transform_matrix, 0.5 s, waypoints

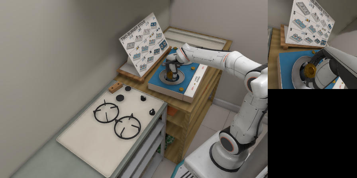R 592 -104 98, 1 -4 -100, 90 -43 3, 58, tips 21 26 177, 34 105 178, 9 105 178, -14 61 79, -31 60 72. Base. Camera -77 595 942, 60 -36 -71, -58 -81 -8
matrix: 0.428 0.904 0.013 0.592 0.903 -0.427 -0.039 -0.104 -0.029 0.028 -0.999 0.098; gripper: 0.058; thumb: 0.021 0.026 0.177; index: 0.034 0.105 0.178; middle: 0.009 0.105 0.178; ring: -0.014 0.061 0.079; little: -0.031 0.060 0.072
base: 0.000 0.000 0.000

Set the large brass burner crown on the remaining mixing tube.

matrix: 0.428 0.903 0.014 0.592 0.903 -0.428 -0.038 -0.104 -0.029 0.029 -0.999 0.098; gripper: 0.068; thumb: 0.021 0.020 0.177; index: 0.034 0.111 0.178; middle: 0.009 0.111 0.178; ring: -0.014 0.060 0.081; little: -0.030 0.058 0.074
